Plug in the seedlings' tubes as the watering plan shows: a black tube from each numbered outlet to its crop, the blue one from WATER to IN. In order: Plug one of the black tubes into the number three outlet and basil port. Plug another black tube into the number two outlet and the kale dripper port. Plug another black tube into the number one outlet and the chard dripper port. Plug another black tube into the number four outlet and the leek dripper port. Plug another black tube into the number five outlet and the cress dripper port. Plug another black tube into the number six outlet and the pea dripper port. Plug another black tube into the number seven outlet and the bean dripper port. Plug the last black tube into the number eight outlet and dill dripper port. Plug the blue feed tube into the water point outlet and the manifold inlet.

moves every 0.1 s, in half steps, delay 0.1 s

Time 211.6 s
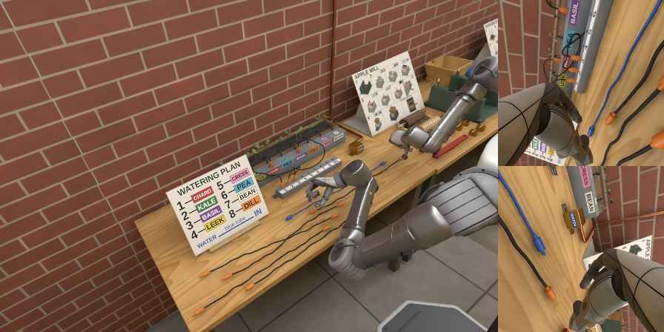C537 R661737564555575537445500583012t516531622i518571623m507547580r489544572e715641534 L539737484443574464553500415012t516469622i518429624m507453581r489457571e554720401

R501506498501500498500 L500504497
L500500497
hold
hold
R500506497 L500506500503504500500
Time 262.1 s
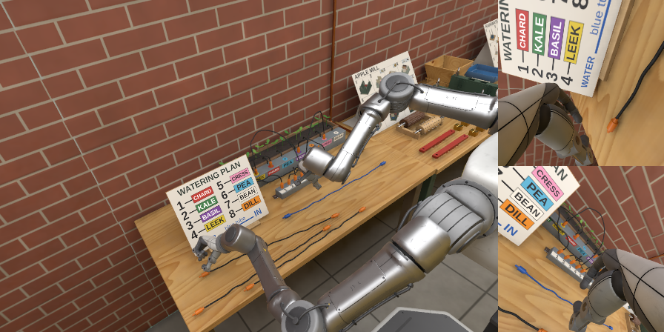C537 R538707475532594514465498594012t516531622i518571624m507547580r489543571e605628483 L429736423441575469546500411012t516469622i518430624m507453580r489456571e512693339

R547582501507498478500e494584495 L503502502
R563578510509496472500e502582501 L503502502
R569572515510496470500e509578505 L503500502
R568566517510498470500e510576503 L503500500
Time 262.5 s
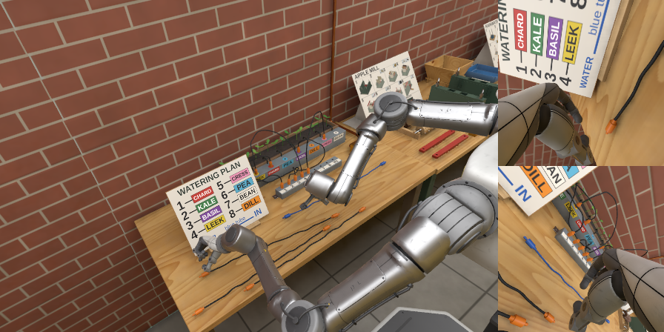C537 R549725476548586520463499593012t516531622i518571624m507547580r489543571e605644484 L429737423441575469546500411012t516469622i518430624m507453580r489456571e512693340

R559556515508498476500e512568501
R544546511506498482500e513566500 L502500497
R527532508504498488500e508546496 L503498500
R516522502
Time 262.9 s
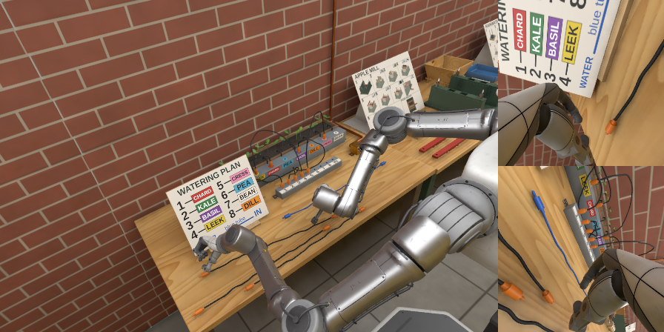C537 R560736479561576525462500592012t516531622i518571624m507547580r489543571e608657485 L429738423441575469546500411012t516469622i518430624m507453580r489456571e512694340

R507508500501500498500
hold
L503498500
hold
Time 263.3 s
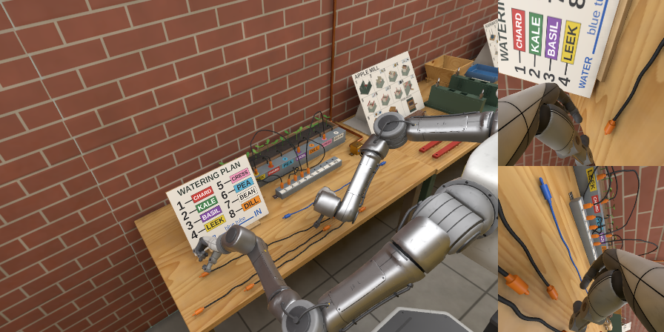C537 R561738480562574526462500592012t516531622i518571624m507547580r489543571e608658485 L429738423441575469546500411012t516469622i518430624m507453580r489456571e512694340

hold
R503504500502500501500 L504504498
R503514500 L504512498502500501500
R501528498503498502500e503536487 L504526498503500502500
R502536497505498504500e508552486 L503536500505500504500
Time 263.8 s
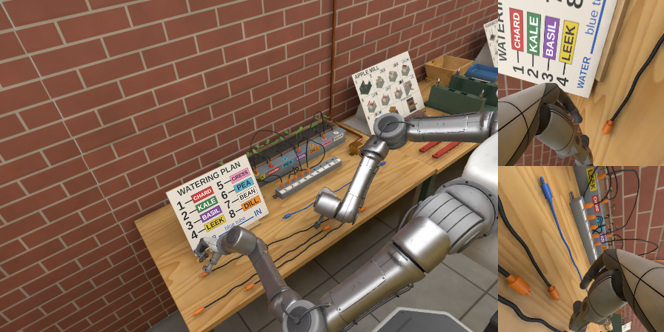C537 R561739480562574526462499592012t516531622i518571624m507547580r489543571e608659484 L429739423441575470546501411012t516469622i518430624m507453580r489456571e513695340

R506540499e505550484 L503540500505500504500
R504540501504498501500e506546482 L503538500503500502500
R503534500e505538484 L504532498
R504526498e505532486 L504524498
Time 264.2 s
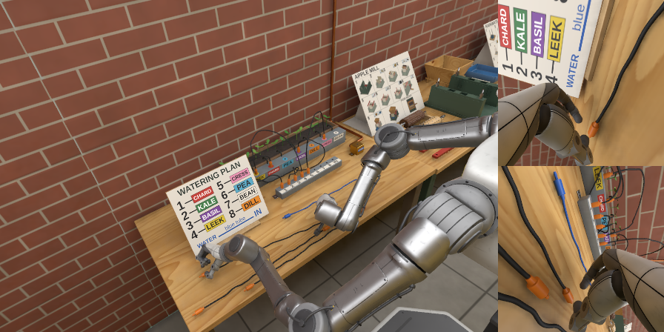C537 R561748480561574529461496592012t516531622i518571624m507547580r489543571e610669482 L429748423439574472546504411012t516469622i518430624m507453580r489456571e517700341

R503516500e505522491 L503516500
R503510500 L503510500
R504508498 L503506500
hold
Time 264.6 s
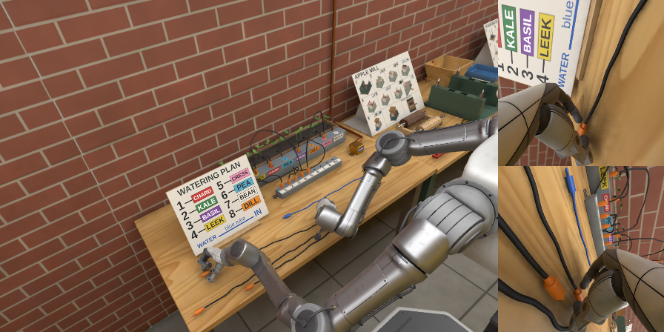C537 R561753480560574529460496592012t516531622i518571624m507547580r489543571e611674480 L429753423439574472546504411012t516469622i518430624m507453580r489456571e518703343

R503500500t500500501 L503500500
Rt500502500i501497499 Lt500498500i499502500
Rt501509498i502489496m500500497r500501497 Lt501495500i500505500
Rt501518495i503482492m500500496r500500497
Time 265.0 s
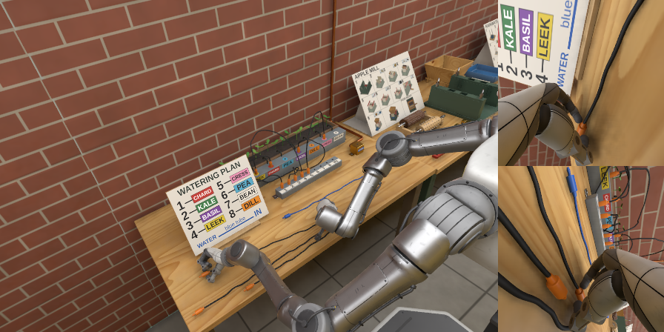C537 R561753480560574530460496592010t517531622i518569623m507547580r489543571e611674480 L429753423439574472546504411011t516469622i518430624m507453580r489456571e518703343

Rt502522492i504480490r500500497 Lt501495500i501505500
Rt501518493i503484492m500500497r500500497 Lt501495500i501505500
Rt501520493i503483492m500500497r500500497 Lt501495500i501505500
Rt501520493m500500497r500500497 Lt501495500i501506500
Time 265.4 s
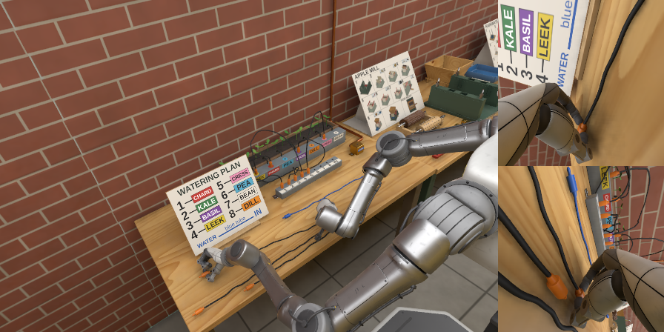C537 R561753480560574530460496592002t517536621i519562621m507547575r489544567e611674480 L429753423439574472546504411004t517464622i519435624m507453580r489456571e518703343

Rt501520493i502483491m500500497r500501497 Lt500496499i500505498
Rt501519492m500500497r500501497 Lt501488495i502514492m500500497r500500498
R501504498t502519492m500500497r500501497 L501502498500500500500t502480491i504521487r500500497
Rt502519492m500500497r500501497 Lt502478490i505522486m500500496r500500497
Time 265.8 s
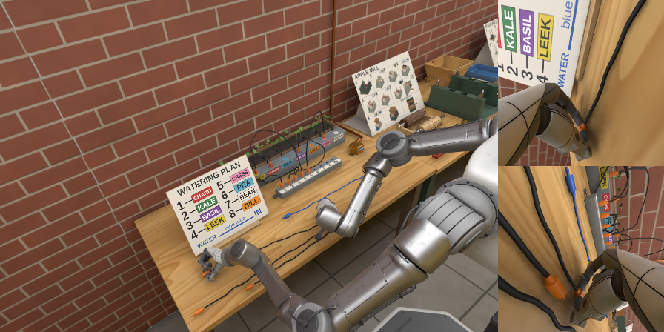C537 R561753480560574530460495592001t518537621i522562622m507547572r489545563e611674480 L429753424439574472546504411002t518462622i519436624m507453579r489456570e518703343

Rt502519492m500501497 Lt502478490i504521487m500500497r500500497
Rt502519492r500501499 Lt502478490m500500497r500500497
Rt502519492m500501499r500501499 Lt502478491i504521488m500500497r500499497
Rt502519492m500501499 Lt502478491m500500497r500499497
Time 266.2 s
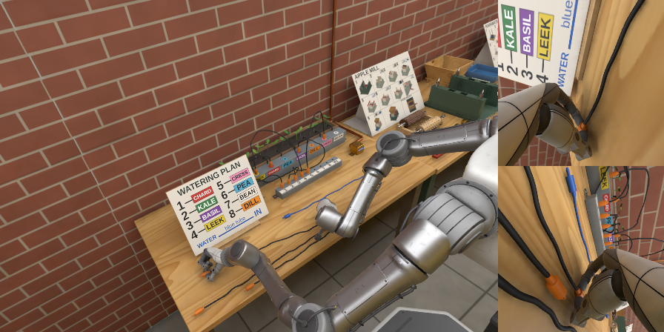C537 R561753480560574530460495592001t518537621i521562622m507548568r489546561e611674480 L429753423439574472546504411001t518462622i520437623m507453575r489456566e518703343

Rt502519492 Lt502478491m500500497r500499497
R501500498t502519492 L503496500t502478490m500500497r500499497
R501498498t502519492 L504492501t502478490m500500497r500499497
R501494498t502519492 L506484502t502480491i504519489m500499497
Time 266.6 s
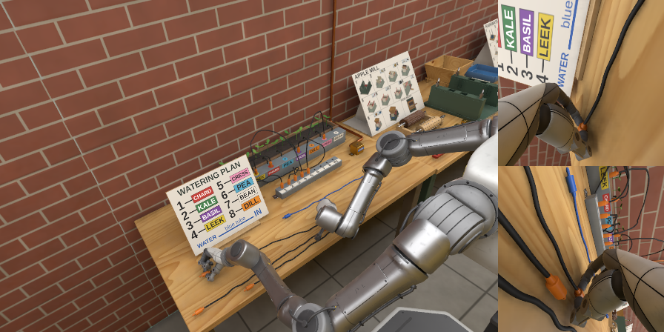C537 R561753480560574530460495592002t518537621i521562622m507549567r489546560e611674480 L429753423439574472546504411001t518462622i519437623m507453571r489455562e518703343

R501490498t502519492 L506474505501498498500t501485494i502514493r500499498
R502486501499500502500t503517493i501484492 L507464508505496496500t501490497i502510496m500499498
R502484501499502504500t502512496i500489495r500501500 L507456513506496495500t501490497
R502482504498502506500t502507498i499494498 L511448519508494493500t501490496
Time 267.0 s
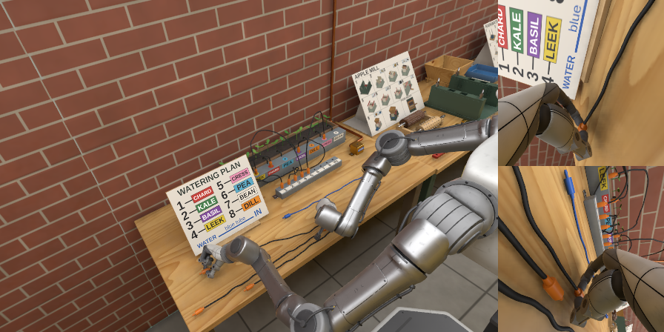C537 R561751480560575529460496592002t518537621i521562622m507549567r489546560e611674481 L430749425440576473547505412002t518462622i519437624m507452568r489453560e517701342

R502482504497502508500i500494497 L512442524510492490500t501490496
R502484507495504509500 L512434530511492489500
R503482510495504509500t502510497i501492497 L513426533513490487500
R503480510494504511500e509482522 L513420535515488484500
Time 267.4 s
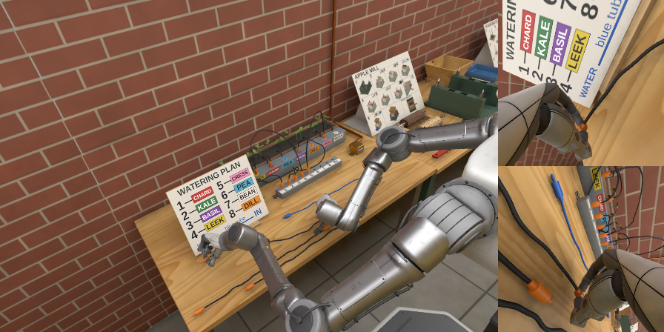C537 R560748481556579526463496593002t517537622i519563622m507549567r489547560e613671486 L432735431448582476553509415002t518462622i519437624m507452567r489453559e513697345

R503478510495506514500e509474525 L514420538518486483500
R503478512493506515500e514476528 L513418543519484482500t501487495i502512494r500500501
R503478515492506517500e518482532 L514418544519484482500t501490496i502510495
R505480516491508518500 L514418544519486482500t501489496i502511495
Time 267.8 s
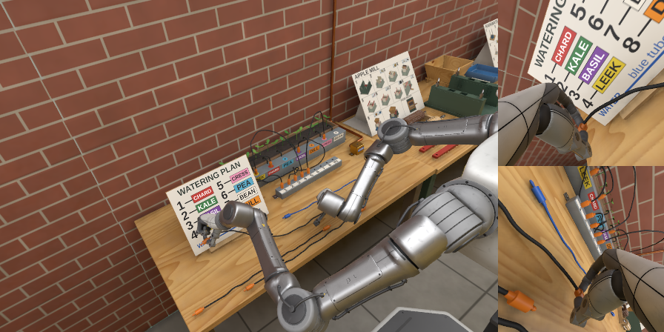C537 R560744483548585520467497594002t518537622i519563623m507549567r489547560e617666492 L435719440462591483563512423002t518462622i519437624m507452567r489453560e509693353

R507482518491508521500 L514418541519486482500t501490496i501510495
R507484518490508523500 L514418541517486481500t501490496
R507484520490508523500 L514418541517484481500t501490496
R507484520490508523500 L515418542519484482500t501489496e482470557
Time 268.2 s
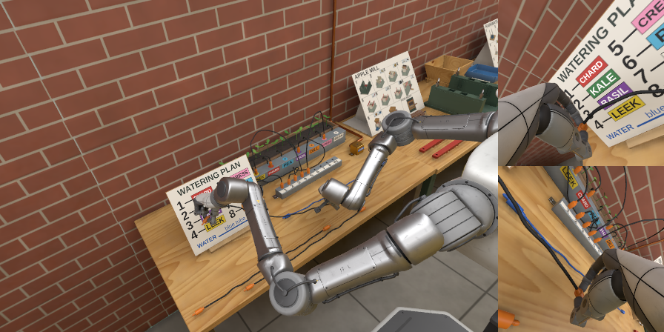C537 R560740487535593512473498596002t518537622i519563623m507549567r489547560e624665501 L438702449476597492572512432002t518462622i519437624m507452567r489453560e505688364

R507486520490510523500 L514418544519486482500
R507486520487510523500 L517422543518486483500
R507486520487508523500 L519426545518486483500
R507484520490508523500 L521434549517486485500
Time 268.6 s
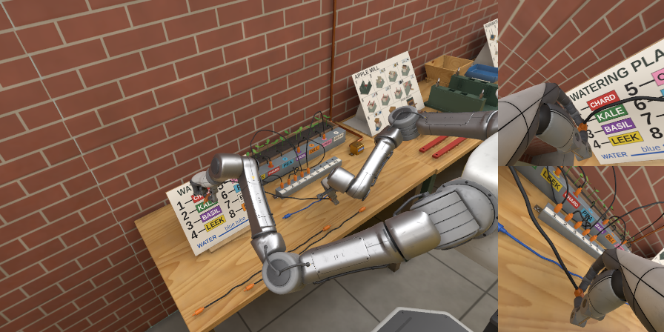C537 R560738491519598502479502598002t518537622i519563623m507549567r489547560e634666508 L442686459490599504581511442002t518462622i519437624m507452567r489453560e502682376

R507484520490508523500 L527440554515488487500
R508486519490508523500e542500525 L531448554513490487500
R508486519490508523500 L536454558511490489500
R508486519490508523500 L538462562510492490500
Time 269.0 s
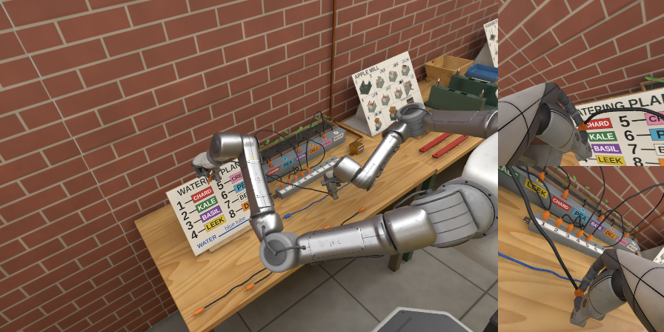C537 R560735495502600494484506599002t518537622i519563623m507549567r489547560e643666514 L447674472500599515587508451002t518462622i519437624m507452567r489453560e502677389

R507486520489510524500 L542472567509494492500
R507486520489510524500 L546478571508494493500
R509486522489508521500 L549482571506494495500
R507486523490508523500i502491496r500499500 L552484573508496496500t501489496
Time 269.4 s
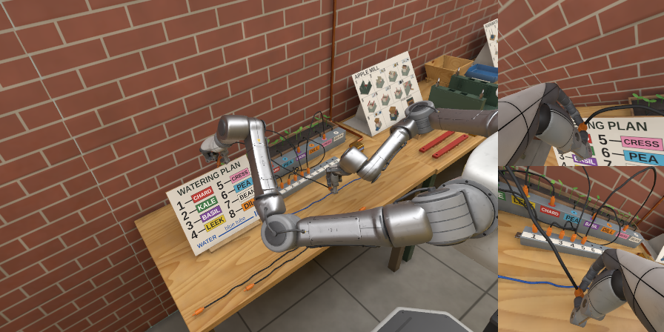C537 R561732499484598486489512599002t518537622i519563623m507549567r489547560e654669517 L456669487505598521589505456002t518462622i519437624m507452567r489453560e506675402

R508486526489508524500 L551486575508496496500t501489496
R507484530489508524500i502490495e550506513 L551488575506496495500t501489496
R509484535490508523500 L552486573506494495500t501489496
R508484536490508523500t501509497i501491496 L552486573506494495500t501489496
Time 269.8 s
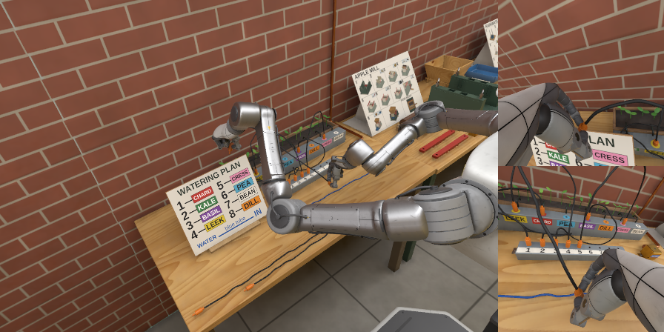C537 R561729505467592480493518598002t518537622i519563623m507549567r489546560e665670520 L467666503508596526591503459002t518462622i519437624m507452567r489453560e511672415

R509486537490508523500 L552486573506496495500t501488496i502511495
R508482542490508523500 L552488573506496495500t501489496i502509496
R509484545490508523500t502510496i502490495 L551488572505496496500t501489496
R509484545491508521500t501509497i501491496 L546490565505496496500t501488495i502511495e531474549
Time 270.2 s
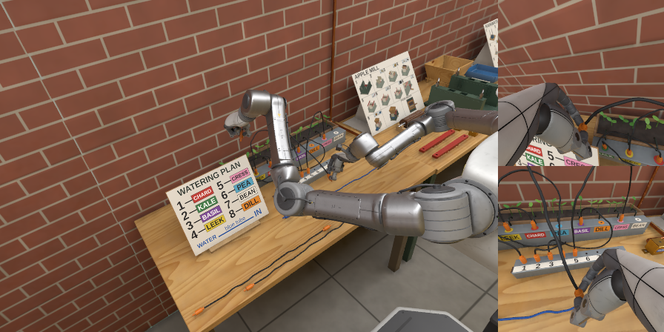C537 R562725514452584476495525597002t517537622i519563623m507549567r489546560e676673521 L477664520511595530593501462002t518462622i519437624m507452567r489453560e519668428

R508486542493508520500t502512496i502489495 L542492557505496496500t501486495i502513494e527476541
R506488538492506517500t502510496i502490495 L535496547505496496500t501484493i502515492
R506488532493506515500i501491496e524500501 L531502539505498496500t501485494i502514493
R505490526496504512500 L525504530504498498500t501489496i502509496r500500499
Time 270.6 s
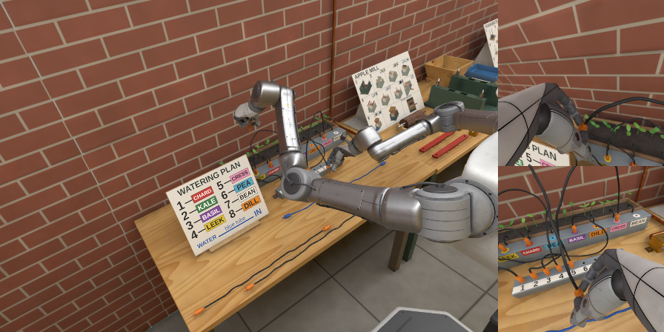C537 R562723523440575473496530595002t517537622i519562623m507549567r489546560e683674522 L486663532513594533594499465002t518462622i519437624m507452567r489453560e524664435

R504492521497504510500t501509497 L521504521t501489496
R503494515497502508500 L516502515503500500500t501489496
R501496511498502506500 L511500511t501489496
R501496506 Lt501489496
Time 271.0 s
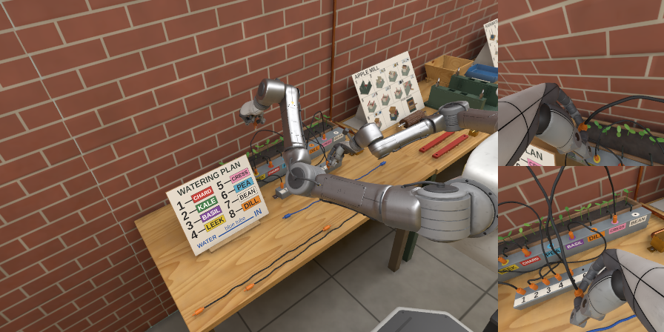C537 R563721528434570473496533594002t517537622i519562623m507549567r489546560e686675521 L490664537514593535594499465002t518462622i519437624m507452567r489453560e527664437

Lt501489496r500500501
Lt501489496
Lt501489496
Lt501489496
Lt501489496
